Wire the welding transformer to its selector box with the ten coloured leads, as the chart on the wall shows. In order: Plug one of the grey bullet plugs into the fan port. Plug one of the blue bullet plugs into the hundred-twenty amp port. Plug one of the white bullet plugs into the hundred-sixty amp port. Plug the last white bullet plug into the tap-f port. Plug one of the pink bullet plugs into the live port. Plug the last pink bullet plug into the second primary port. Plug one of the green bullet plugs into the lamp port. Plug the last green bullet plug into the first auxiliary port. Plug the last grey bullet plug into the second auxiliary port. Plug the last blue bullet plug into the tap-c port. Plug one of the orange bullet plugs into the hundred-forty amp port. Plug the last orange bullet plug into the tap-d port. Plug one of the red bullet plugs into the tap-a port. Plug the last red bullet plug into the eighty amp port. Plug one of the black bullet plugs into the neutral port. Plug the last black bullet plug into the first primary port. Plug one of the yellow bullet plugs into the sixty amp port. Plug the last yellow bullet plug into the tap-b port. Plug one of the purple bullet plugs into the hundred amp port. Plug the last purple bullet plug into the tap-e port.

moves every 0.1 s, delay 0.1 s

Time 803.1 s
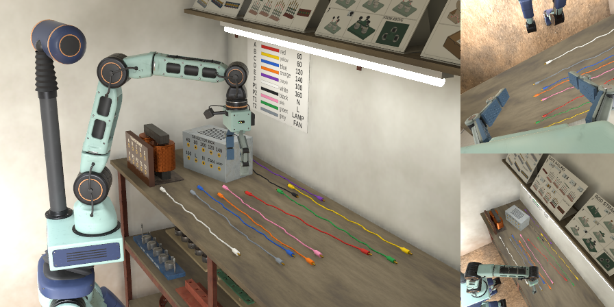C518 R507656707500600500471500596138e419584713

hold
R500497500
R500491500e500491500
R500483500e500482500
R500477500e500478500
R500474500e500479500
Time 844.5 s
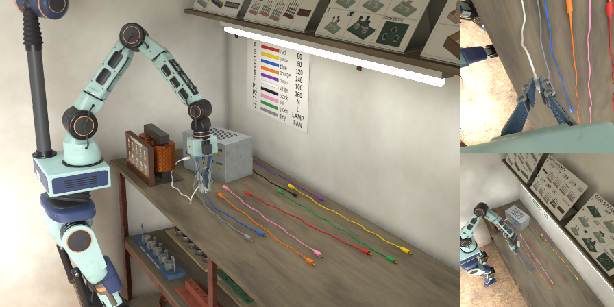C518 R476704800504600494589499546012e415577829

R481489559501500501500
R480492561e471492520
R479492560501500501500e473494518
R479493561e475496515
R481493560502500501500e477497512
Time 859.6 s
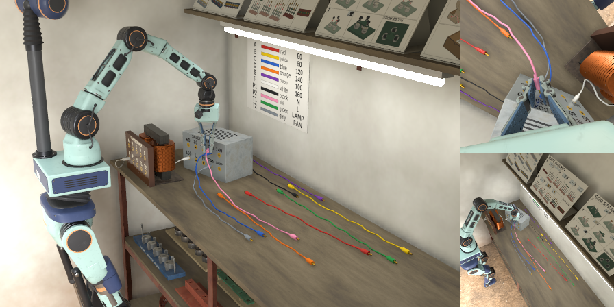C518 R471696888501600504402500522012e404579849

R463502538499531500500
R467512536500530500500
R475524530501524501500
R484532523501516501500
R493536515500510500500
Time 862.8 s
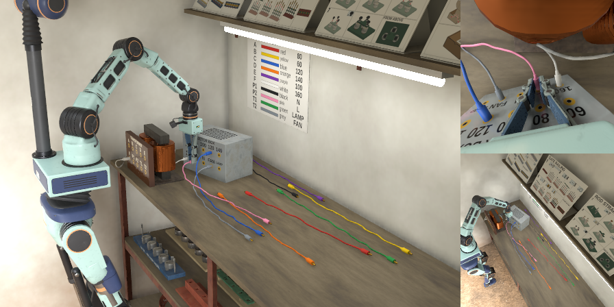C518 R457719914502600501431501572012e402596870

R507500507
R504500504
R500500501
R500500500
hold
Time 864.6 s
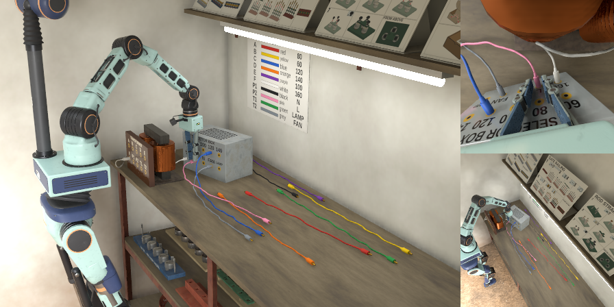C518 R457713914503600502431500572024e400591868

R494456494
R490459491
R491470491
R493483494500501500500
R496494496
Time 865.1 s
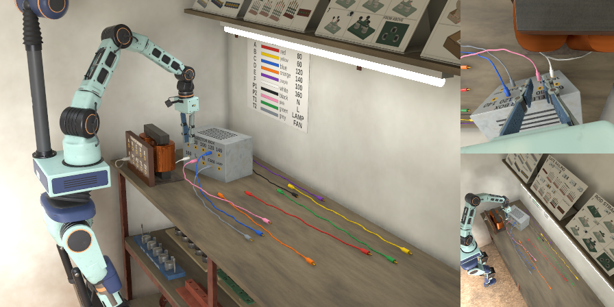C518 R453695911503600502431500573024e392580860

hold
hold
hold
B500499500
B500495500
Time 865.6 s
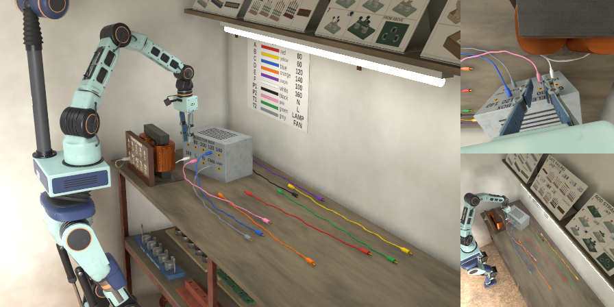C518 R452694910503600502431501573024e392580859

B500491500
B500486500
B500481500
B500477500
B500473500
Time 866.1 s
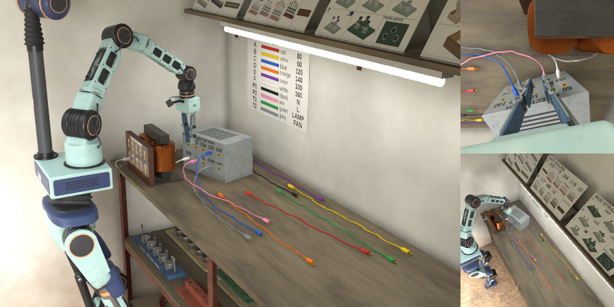C518 R456694903503600502431501573024e396580852

B500470500
B500468500
B500466500
B499464500
B499462500
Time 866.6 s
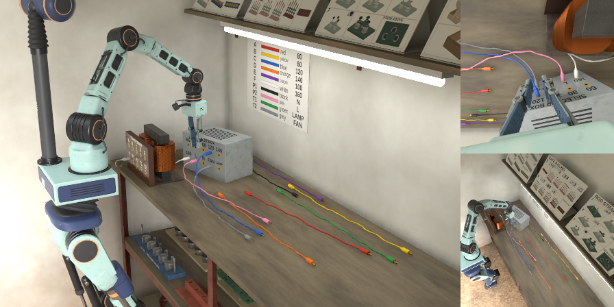C518 R465694887503600502431501573024e404580836

B500463500
B500464500
B500465500
B500466501
B500468501
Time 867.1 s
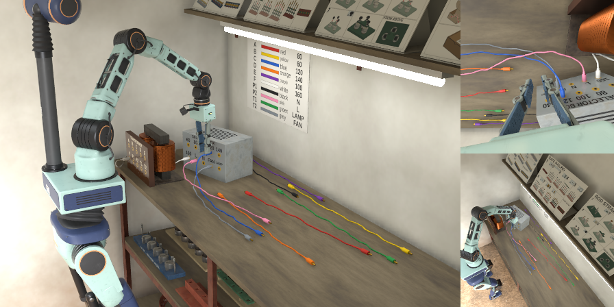C518 R474694870503600502431500573024e414580819

B500471500
B500474500
B500478500
B500482500
B500487500
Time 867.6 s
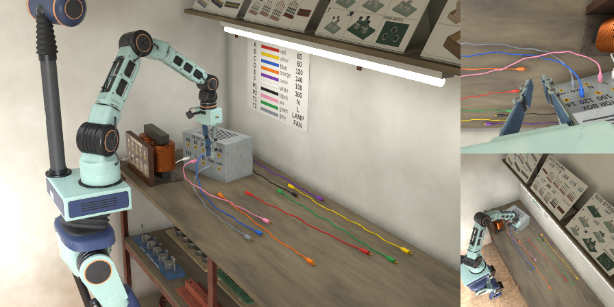C518 R480694858503600502431500573024e420580807

B500492500
hold
hold
hold
hold
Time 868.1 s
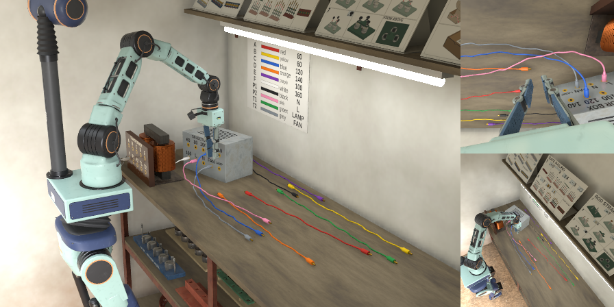C518 R481694856503600502431500573024e421580805

hold
R500500500500503500500
R500500498500507500500
R506502490500513500500
R514505479500519500500
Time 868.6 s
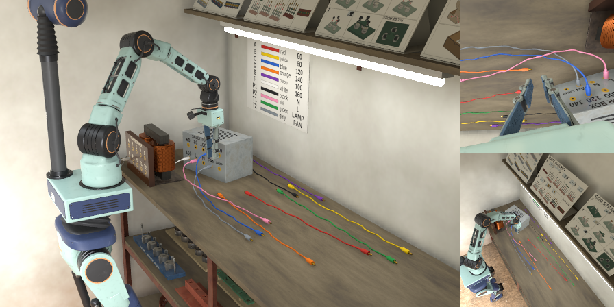C518 R482694855503600502439501579024e420580805

R524509466501524499500
R530511457501527499500
R534512451500529499500
R534512451500530499500
R535512451500530499500
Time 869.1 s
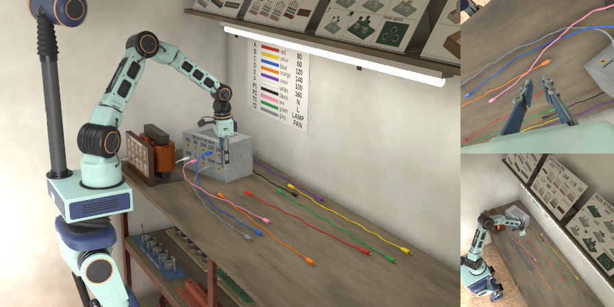C518 R498700832505600500486500599024e427581803

R535511450500530499500e520510500
R535512450500530499500e521513501
R535512451500530498500
R534512452499529498500
R533512452499529499500
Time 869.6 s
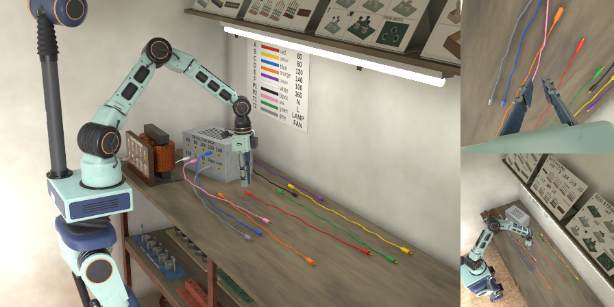C518 R517707805506600497542500591024e440588802

R534513453499529499500
R533514455499527499500
R527514461499523499500
R522513468499519498500
R514510480500512499500
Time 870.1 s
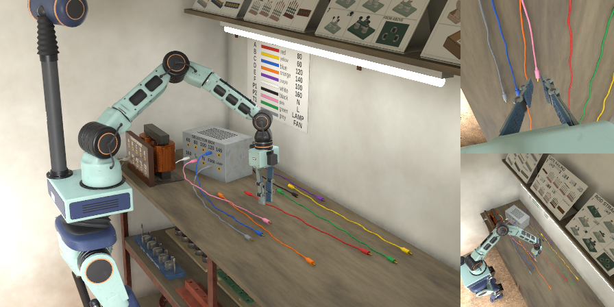C518 R534714783505600493579501562024e455600798

R507508491500505499500
R503505496500502499500
R501502499
hold
hold
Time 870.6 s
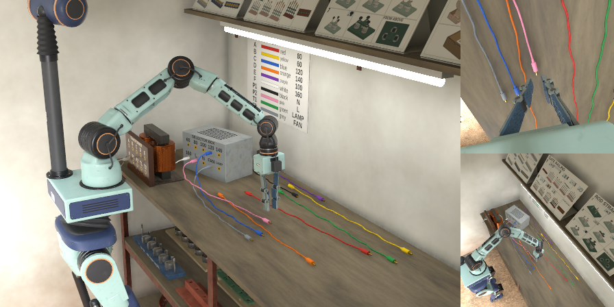C518 R536717780505600493582500558024e458602797

hold
R500500500
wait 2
R498504502
R496508505
R493516510
R491522513499500500500
R493525510
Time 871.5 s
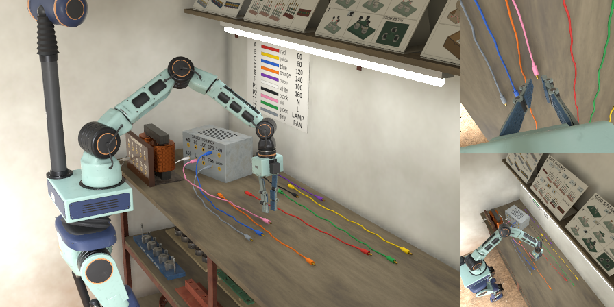C518 R534720782505600493582500558024e457603799

R497523505
R499518501e504511504
R500512500
R500506500
hold
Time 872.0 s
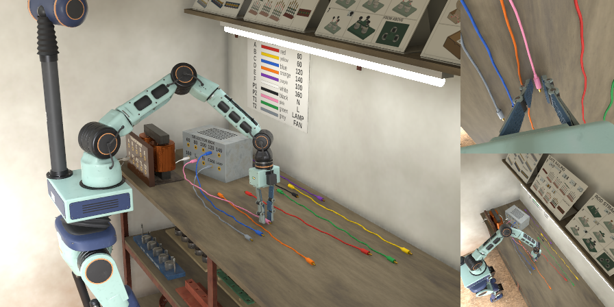C518 R532731785505600492582500558024e459609802

hold
R500501500500500500476
hold
hold
hold
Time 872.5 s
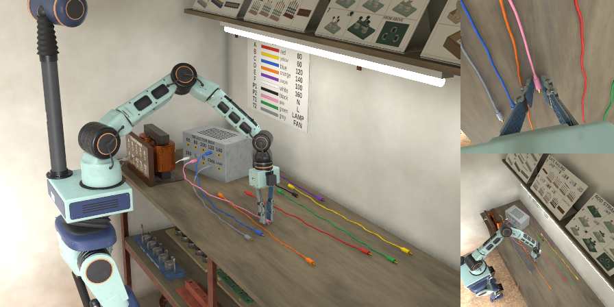C518 R532732785505600493582500558013e459609802

hold
hold
hold
hold
R500494500500499500500
R499487501500498500500
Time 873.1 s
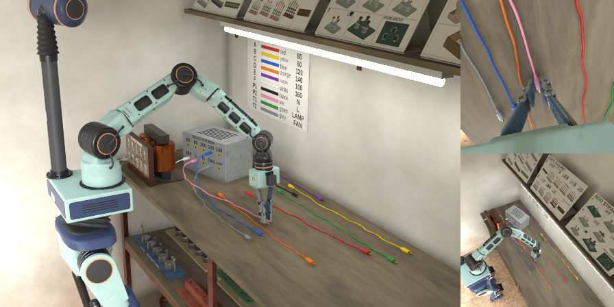C518 R532731785505600493582500558012e459608802

R495475504500495500500
R487467508500492500500
R471469517500489500500
R456478525500487501500
R448489529499487501500
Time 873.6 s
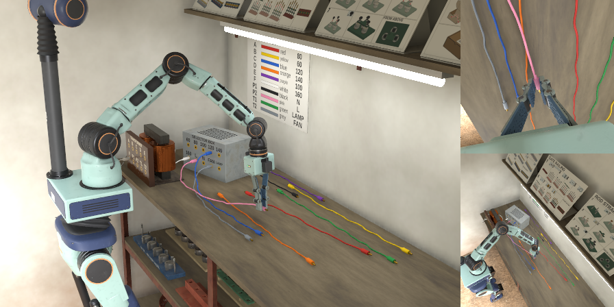C518 R523718790507600494572499569012e446593802

R445495530499487501500
R445498530500487501500
R444498531500487501500e462480505
R445498531500488501500e462484504
R445498531500488501500e463485501
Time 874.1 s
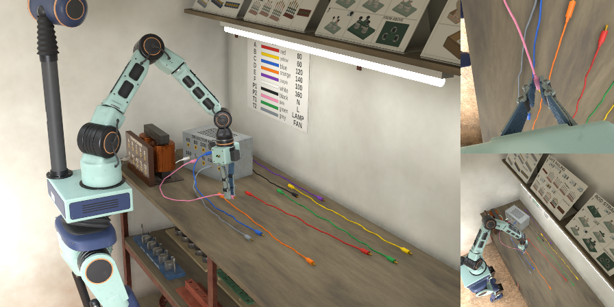C518 R493715806508600495553500585012e424581805

R445498530500487501500
R445498530500487501500
R446498531500488501500
R446497531500488501500
R444497531500487501500
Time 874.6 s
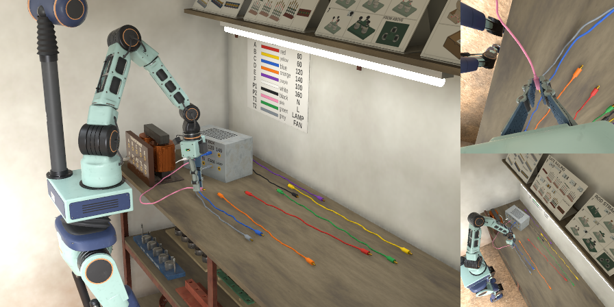C518 R462714823509600497532500595012e404574803

R446498530500487501500
R446498530500487501500
R446498530500488501500
R445498531500488501500
R447497533501487500500e471502500
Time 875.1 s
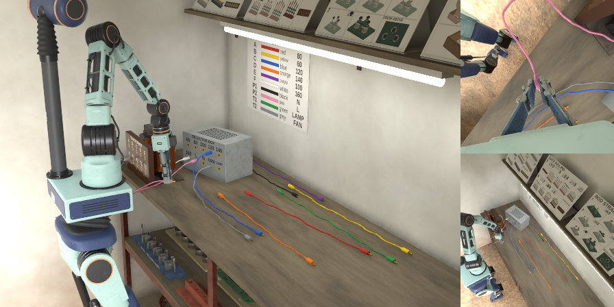C518 R432712839509600498508501600012e388572801

R449497537501486501500e473505503
R452498541500486501500e478508507
R458499546500486501500e482512512
R462500549501486501500
R466500552501486500500
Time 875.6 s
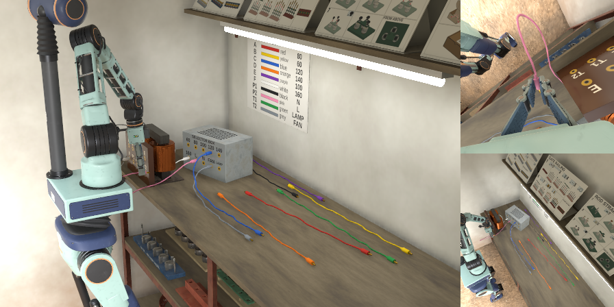C518 R408711858509600500485501599012e377576804

R469501556501486500500
R473503556501487500500
R477507553501488501500
R483513546501489501500
R490517536501492501500
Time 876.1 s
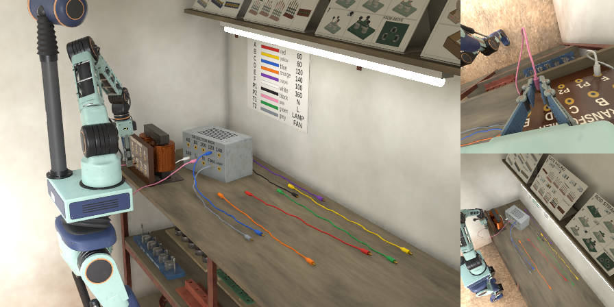C518 R390713889508600502459501591012e371592820

R497516521501495500500
R502512508
R503507502
R502503500
R501501500
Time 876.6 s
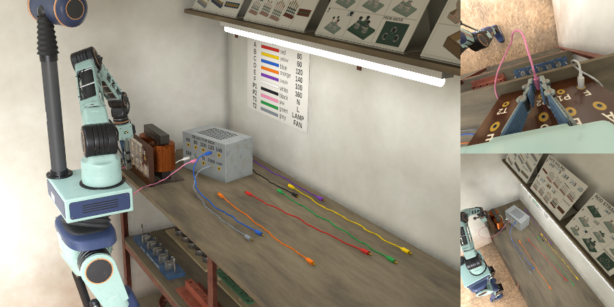C518 R389720897508600503453501588012e371598825

hold
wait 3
R501499501
R503498502501499501500
R505498503
R506499503
